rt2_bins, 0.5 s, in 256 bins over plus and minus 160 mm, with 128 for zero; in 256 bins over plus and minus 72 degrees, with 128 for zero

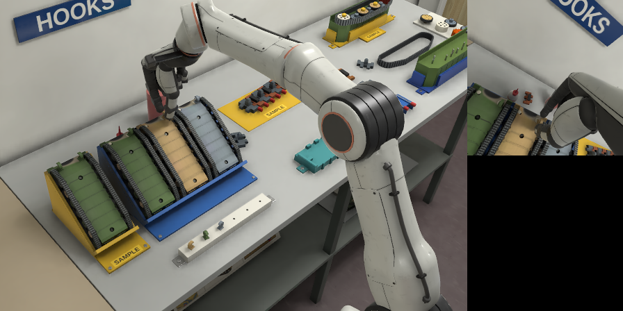R 742 -220 981, -8 5 -100, 93 -34 -9, 5, tips 21 48 177, 22 86 178, 9 62 105, -14 57 93, -31 55 84. Camera 83 585 1773, 37 -65 -67, -84 -54 6

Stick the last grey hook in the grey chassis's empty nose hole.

0 79 142 146 128 127 156 245 128 128 128 128 128 128 128 128 128 128 128 128 128 128 128
